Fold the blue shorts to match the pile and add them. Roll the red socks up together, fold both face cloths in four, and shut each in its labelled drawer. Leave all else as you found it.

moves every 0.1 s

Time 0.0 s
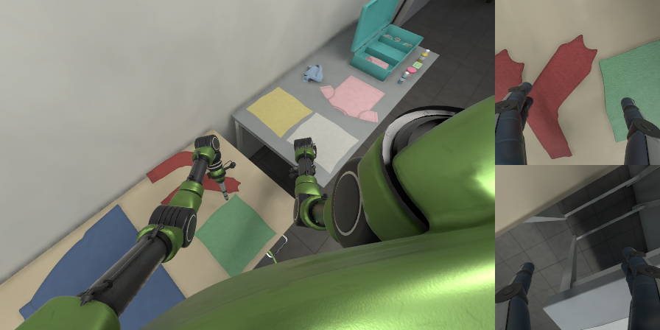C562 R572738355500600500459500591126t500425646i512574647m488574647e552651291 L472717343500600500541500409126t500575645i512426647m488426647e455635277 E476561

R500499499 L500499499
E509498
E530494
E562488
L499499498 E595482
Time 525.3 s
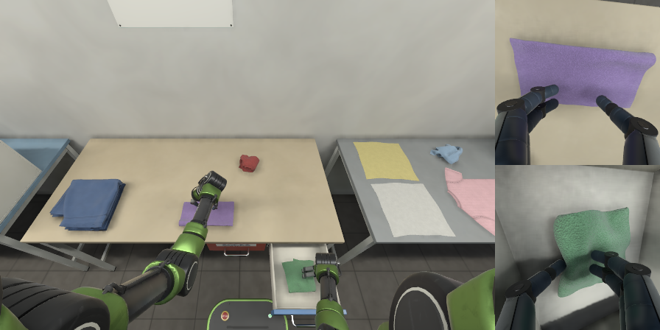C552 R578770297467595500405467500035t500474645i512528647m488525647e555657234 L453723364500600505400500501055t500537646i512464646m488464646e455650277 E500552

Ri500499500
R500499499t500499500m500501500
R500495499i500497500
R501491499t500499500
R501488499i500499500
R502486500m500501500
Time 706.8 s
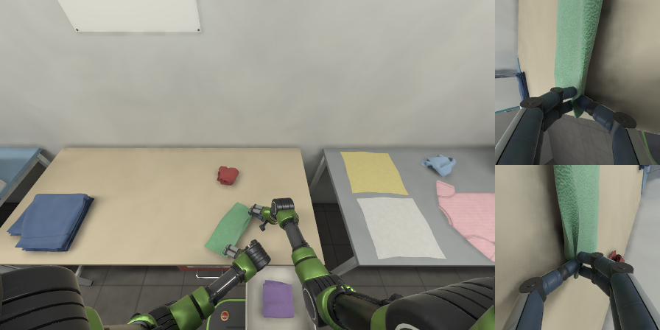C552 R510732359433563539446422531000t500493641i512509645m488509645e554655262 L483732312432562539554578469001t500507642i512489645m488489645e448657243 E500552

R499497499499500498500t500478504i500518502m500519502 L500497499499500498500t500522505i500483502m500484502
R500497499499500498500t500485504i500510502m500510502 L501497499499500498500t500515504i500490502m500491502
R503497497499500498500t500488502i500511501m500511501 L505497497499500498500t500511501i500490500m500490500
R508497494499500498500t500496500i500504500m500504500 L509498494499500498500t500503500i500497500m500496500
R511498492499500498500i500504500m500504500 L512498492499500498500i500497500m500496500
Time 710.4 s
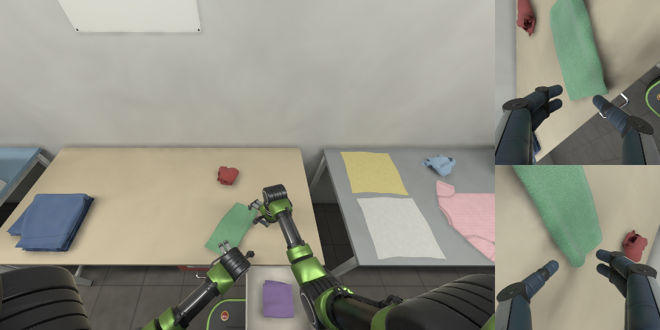C552 R514718351459584535451447569055t500463646i512535647m488536647e553655261 L481718308469572562533569436044t500531646i512470647m488470647e431654226 E500552

R496496494494512500500 L486498502503521501500
R495498494494512502500 L485501504504523500500
R495499494494511503500 L483503505504523500500
R495500494495511503500 L483505505504523500500
R495500494495511503500 L483505506504523500500
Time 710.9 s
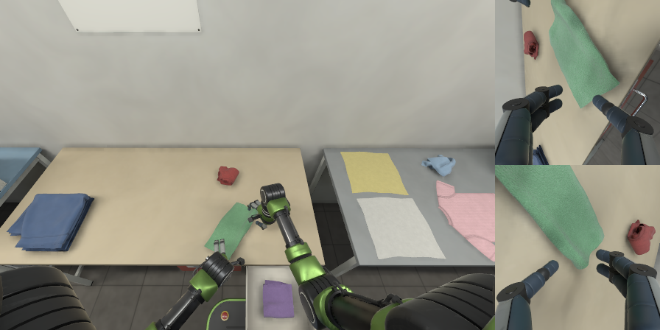C552 R512718349463586534463452579055t500463646i512535647m488536647e552655262 L476718310487569571515572432044t500531646i512470647m488470647e427651216 E500552

R495501494495511503500 L483505506504524500500
R495501494495511503500 L483505506504524500500
R495500494495511503500 L483506506504524500500
R495500494495511503500 L483506507505523500500
R495500494495511503500 L483506507505523500500
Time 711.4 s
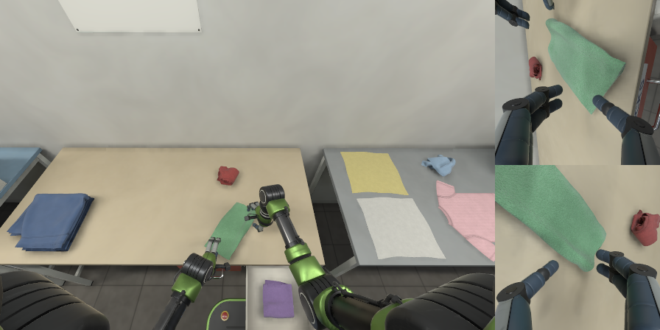C552 R510718347465587534479457588055t500463646i512535647m488536647e552655262 L469721314514565575491576435044t500531646i512470647m488470647e434648206 E500552

R495500494495511503500 L483505506505523500500
R495500494495510503500 L484505506504522501500
R497500495496508502500 L488503504503516501500
hold
L497500500501504500500
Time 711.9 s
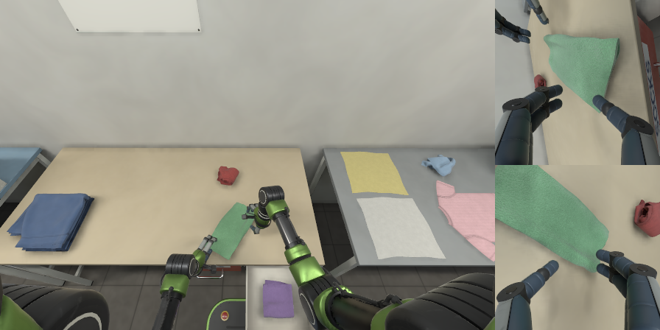C552 R508718345466588533492462592055t500463646i512535647m488536647e552655261 L464722316532562572475579444044t500531646i512470647m488470647e446649204 E500552

hold
hold
hold
hold
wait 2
R498501497499504501500t500498500i500503500m500502500 L501499507494501499500t500508500i500492500m500492500
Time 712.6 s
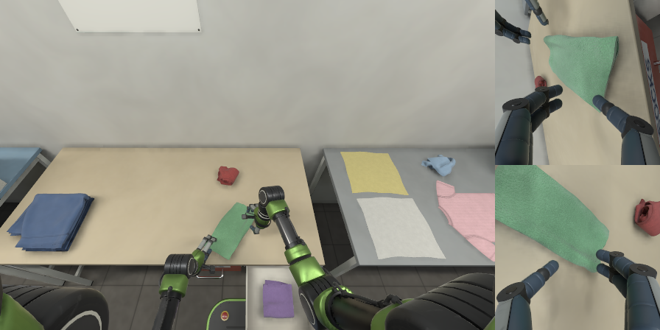C552 R508718345466588533492462592055t500463646i512536647m488536647e552655261 L464722316533562571474579444045t500532646i512470647m488470647e447649204 E500552

R497502493498508503500 L502499516488502499500
R495504491497511504500t500498500m500502500 L502498523484503498500
R495504490497513504500 L503498526482503497500
R495505490496513504500 L503498526481503497500
R495504489496514504500 L502498526481503497500
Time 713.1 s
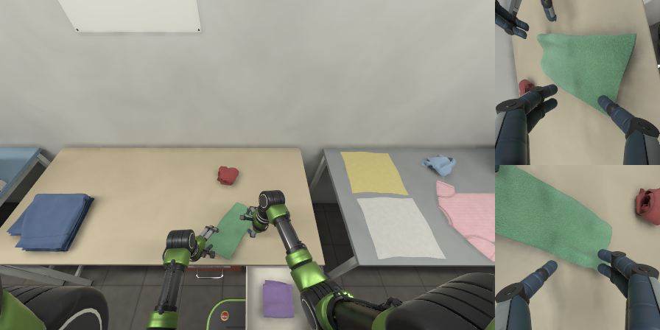C552 R506720342468588534509467594059t500461646i512538647m488538647e553656258 L465723325538574555475566429060t500539646i512462647m488463647e448654219 E500552

R495504489496513505500 L502498526481503497500
R495504489497513505500 L503498526481503497500
R493505490497512504500 L505500526482506498500
R491506491498512504500 L507502526483508498500
R490507492499511504500 L509504526484510498500
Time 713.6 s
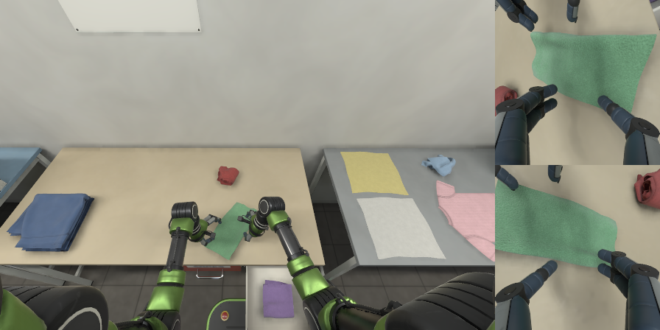C552 R504722339469588536525471592060t500461646i512538647m488538647e554656254 L466723334543583535472549417060t500539646i512462647m488462647e448657243 E500552

R490508491499510504500 L511505526485511498500
R490507492499510504500 L511505525485511498500
R490507492499510504500 L511505525485512498500
R490507492499510504500 L511505525485512498500
R490508493499509504500 L511506524485511499500
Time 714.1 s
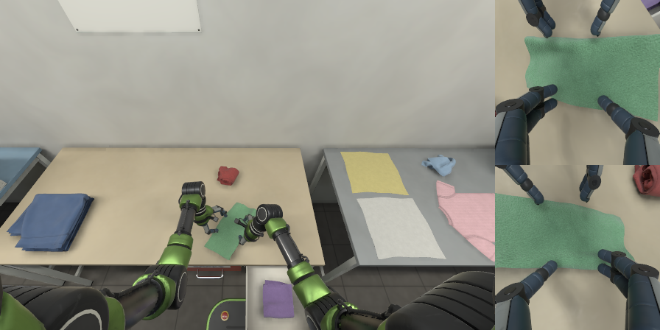C552 R499726335470587539541475588060t500461646i512538647m488538647e555657250 L471726345549587507458530414060t500539646i512462647m488462647e449653269 E500552

R490510498496507504500 L512508516486508501500
R491511503494504505500 L512510508488504503500
R492512506492502505500 L512512501489501504500
R493512507492500505500 L511512499491500505500
R495509505494500504500 L508508498494500504500
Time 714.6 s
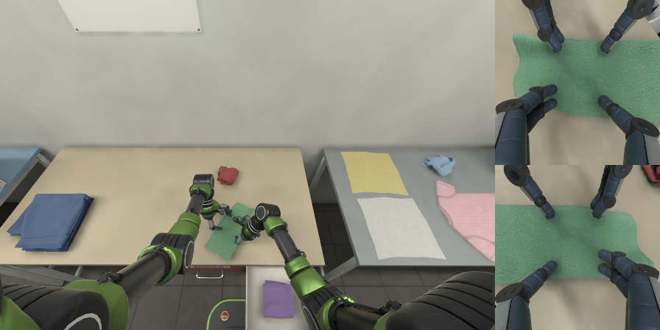C552 R496730337466588533546485587060t500461646i512538647m488538647e554656255 L476731347546588490453514413060t500539646i512462647m488462647e452645288 E500552

hold
R499501500498500501500
hold
R500499499
hold
